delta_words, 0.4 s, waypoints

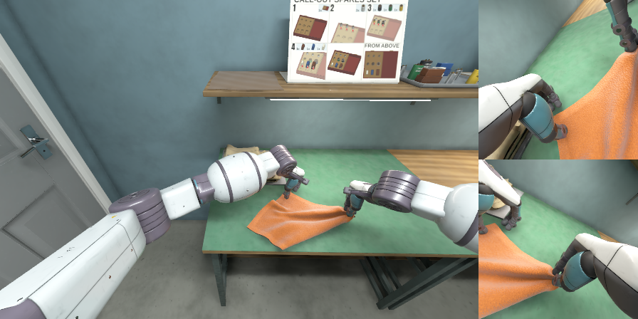R 415 557 426, 0 100 -1, 36 0 93, 0, tips 20 45 154, 29 66 156, 5 64 155. L 231 601 558, -2 100 -2, -66 -3 -75, 44, tips 21 -26 153, 30 -90 154, 6 -90 155. Base. Head 0 37. Camera 1403, 0 60 80, 100 0 0

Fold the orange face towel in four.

R right 0 tipaway 0t503525491i500481492m501493496 L left 1 near 2 tipaway 0 close 8t500496500i500505500m500505500 B500500500
